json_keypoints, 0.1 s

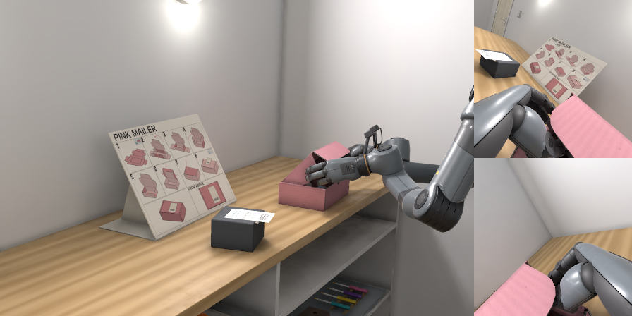R 590 -119 961, 85 32 -42, 35 -94 0, 0, tips 17 35 123, 24 51 125, 6 50 123, -13 52 120. L 572 87 959, 82 -37 -44, -41 -91 0, 37, tips 17 -20 124, 26 -74 125, 6 -73 124, -13 -40 67. Base. Camera -142 1747 1406, 50 -84 -22, -85 -52 2
{"right": {"points": [487.8, -157.0, 1011.4, 586.7, -109.7, 961.4, 593.7, -128.5, 961.5], "thumb": [17.0, 34.6, 123.2], "index": [23.8, 50.6, 124.9], "middle": [5.6, 49.9, 122.8], "ring": [-13.0, 51.9, 119.9]}, "left": {"points": [473.7, 131.0, 1012.1, 560.6, 61.1, 959.4, 583.7, 112.7, 959.5], "thumb": [16.9, -20.5, 123.8], "index": [26.0, -73.6, 125.1], "middle": [5.6, -73.4, 124.5], "ring": [-13.1, -40.3, 66.7]}, "base": [0.0, 0.0, 0.000]}

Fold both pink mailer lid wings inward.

{"right": {"points": [488.9, -157.4, 1010.2, 587.2, -109.7, 959.6, 594.2, -128.4, 959.7], "thumb": [19.7, 46.9, 119.5], "index": [22.8, 37.4, 119.2], "middle": [5.6, 49.1, 122.1], "ring": [-13.1, 52.4, 120.7]}, "left": {"points": [457.5, 150.9, 1022.5, 539.6, 78.0, 966.9, 564.8, 127.0, 967.0], "thumb": [16.8, -20.6, 123.8], "index": [26.1, -71.3, 124.6], "middle": [5.6, -73.2, 124.5], "ring": [-13.3, -40.3, 66.9]}, "base": [0.1, 0.0, 0.000]}
